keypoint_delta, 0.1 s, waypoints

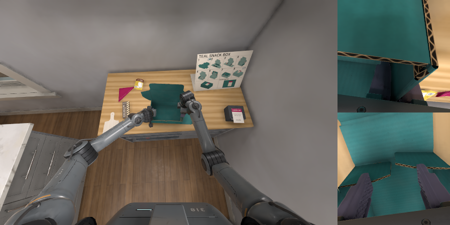R 104 792 321, 0 100 0, -5 0 -100, 66. L -141 840 349, -2 84 54, -100 -4 4, 14. Base. Head 0 69. Camera 875, 0 93 36, 100 0 0

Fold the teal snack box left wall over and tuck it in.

R501506497500500505500500496 L506514498497499500487501500 B500500500 E501500
